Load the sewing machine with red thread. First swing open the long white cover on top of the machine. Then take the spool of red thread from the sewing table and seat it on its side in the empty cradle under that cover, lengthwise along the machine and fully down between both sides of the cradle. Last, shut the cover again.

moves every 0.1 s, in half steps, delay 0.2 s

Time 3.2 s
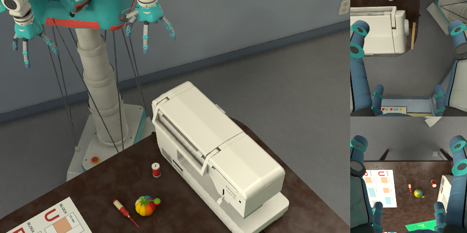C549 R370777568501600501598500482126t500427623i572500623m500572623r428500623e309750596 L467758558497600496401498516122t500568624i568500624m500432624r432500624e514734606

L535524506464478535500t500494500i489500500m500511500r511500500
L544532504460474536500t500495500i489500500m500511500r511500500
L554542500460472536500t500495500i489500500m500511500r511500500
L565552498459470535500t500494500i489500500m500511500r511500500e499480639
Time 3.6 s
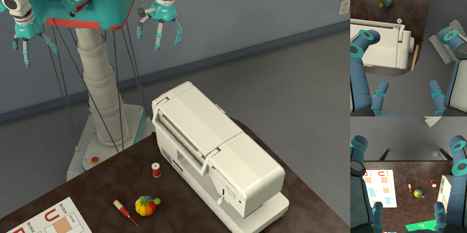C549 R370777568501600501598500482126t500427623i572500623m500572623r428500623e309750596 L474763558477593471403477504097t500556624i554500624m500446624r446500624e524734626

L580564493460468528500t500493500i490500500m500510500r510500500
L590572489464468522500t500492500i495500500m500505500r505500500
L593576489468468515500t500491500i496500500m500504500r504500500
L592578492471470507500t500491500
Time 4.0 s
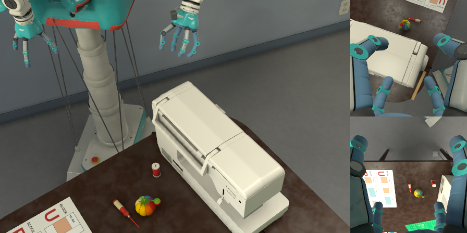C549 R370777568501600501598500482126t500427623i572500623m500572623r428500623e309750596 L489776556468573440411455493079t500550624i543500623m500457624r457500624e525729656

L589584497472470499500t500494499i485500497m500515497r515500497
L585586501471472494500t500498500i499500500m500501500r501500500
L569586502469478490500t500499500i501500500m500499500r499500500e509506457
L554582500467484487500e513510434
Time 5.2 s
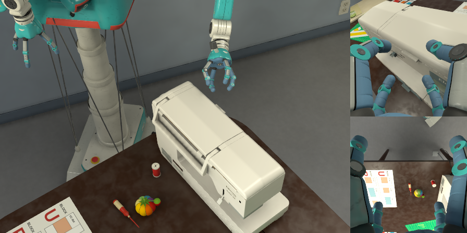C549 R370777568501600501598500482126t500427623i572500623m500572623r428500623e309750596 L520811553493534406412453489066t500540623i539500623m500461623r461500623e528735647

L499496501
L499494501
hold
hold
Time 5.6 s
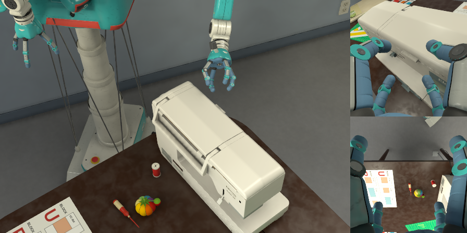C549 R370777568501600501598500482126t500427623i572500623m500572623r428500623e309750596 L520811553493534406412453489066t500540623i539500623m500461623r461500623e528735647

hold
L508510488
L515524472
L522534461
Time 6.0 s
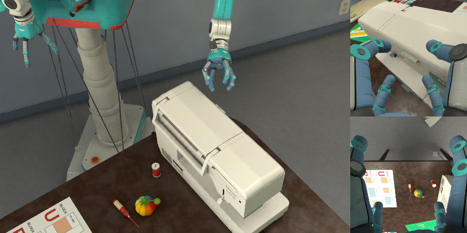C549 R370777568501600501598500482126t500427623i572500623m500572623r428500623e309750596 L520811552494534406413453489066t500540623i539500623m500461623r461500623e528735647

L525534456500498500500
L518524460
L509512465
L501504472
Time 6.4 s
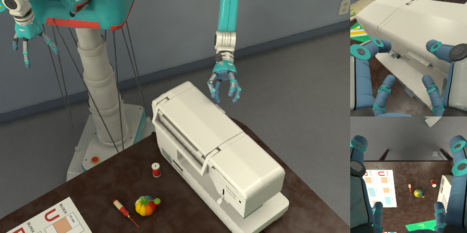C549 R370777568501600501598500482126t500427623i572500623m500572623r428500623e309750596 L524819544494534406413453488066t500540623i539500623m500461623r461500623e528740637

L498500477
L498496480
L498494483
L499488490
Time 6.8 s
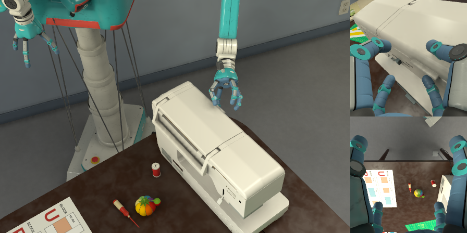C549 R370777568501600501598500482126t500427623i572500623m500572623r428500623e309750596 L525820537494534406413453488066t500540623i539500623m500461623r461500623e528743631

L495478494
L493472495
L490466495r498500501
L488448492
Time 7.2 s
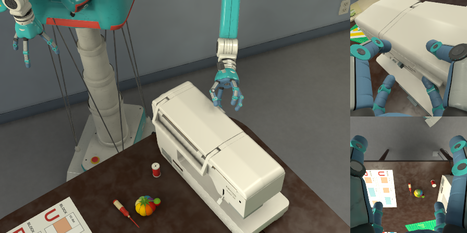C549 R370777568501600501598500482126t500427623i572500623m500572623r428500623e309750596 L525818536495535407412454488066t500540623i539500623m500461623r461500623e528743631

L486430491
L477414486
L471406480
L463412474r501500499
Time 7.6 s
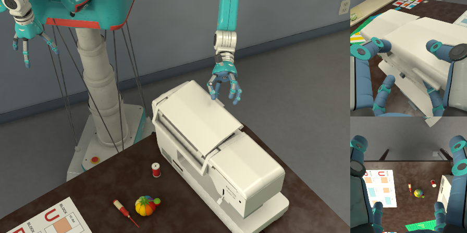C549 R370777568501600501598500482126t500427623i572500623m500572623r428500623e309750596 L523806534494535406412453488066t500540623i539500623m500461623r459500624e528739636

L458422471r502500499
L452432468
L447440462r503500499
L440450457500498500500
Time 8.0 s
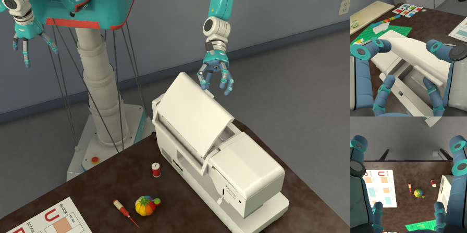C549 R370777568501600501598500482126t500427623i572500623m500572623r428500623e309750596 L514788527494534406413453488066t500540623i539500623m500461623r458500623e527735641

L433458453
L432466451500500500500r502500500
L440478457
L451488466
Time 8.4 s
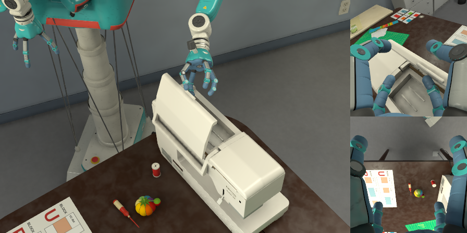C549 R370777568501600501598500482126t500427623i572500623m500572623r428500623e309750596 L501778517495534406413453488066t500540623i539500623m500461623r460500622e527736633

L464492476
L475486487
L486468505r499500501
L492454518
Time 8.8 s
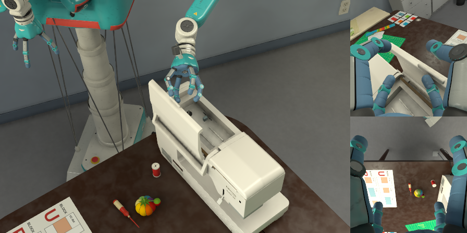C549 R370777568501600501598500482126t500427623i572500623m500572623r428500623e309750596 L491776510495534406413453488066t500540623i539500623m500461623r462500623e526741624

L496452520
L498464515
L500480508
hold
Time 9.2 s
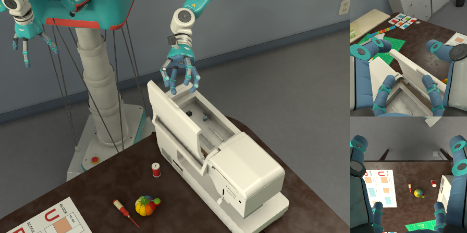C549 R370777568501600501598500482126t500427623i572500623m500572623r428500623e309750596 L489767513495534406413453488066t500540623i539500623m500461623r461500623e525739626

hold
hold
hold
hold
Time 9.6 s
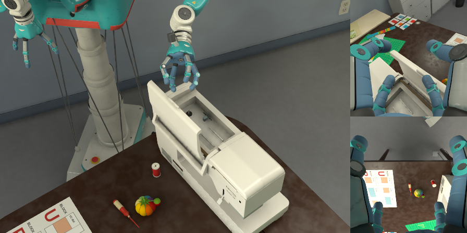C549 R370777568501600501598500482126t500427623i572500623m500572623r428500623e309750596 L489766513495534406413453488066t500540623i539500623m500461623r461500624e526738627

hold
hold
Li492500500m500513500r508500500
Lm500508503
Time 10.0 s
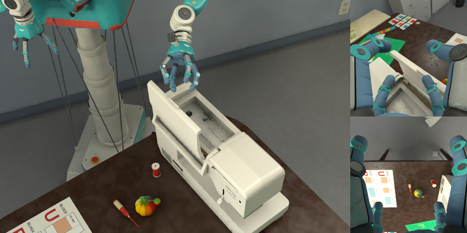C549 R370777568501600501598500482126t500427623i572500623m500572623r428500623e309750596 L489766513495534406413453488066t500540623i539500623m500461623r461500624e526738627

Lm500518496
Lm500518494
Lm500518494
Lm500517492
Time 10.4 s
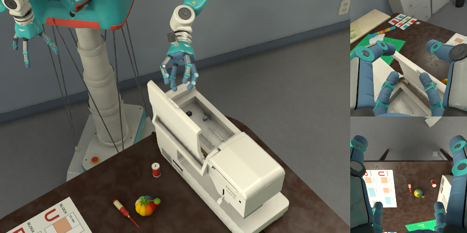C549 R370777568501600501598500482126t500427623i572500623m500572623r428500623e309750596 L489766513495534406413453488053t500540623i532500623m500473623r468500624e526738627

Lm500516491
Lm500515490
Lm500514489
Lm500513488
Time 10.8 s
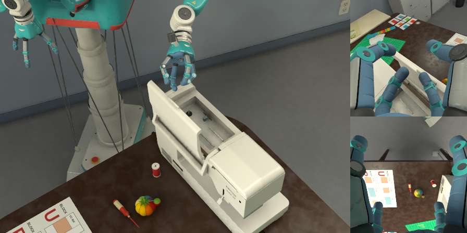C549 R370777568501600501598500482126t500427623i572500623m500572623r428500623e309750596 L489766513495534406413453488033t500540623i531500623m500494614r468500624e526738627

Lm500512487
Lm500511487
Lm500510486
Lm500508486
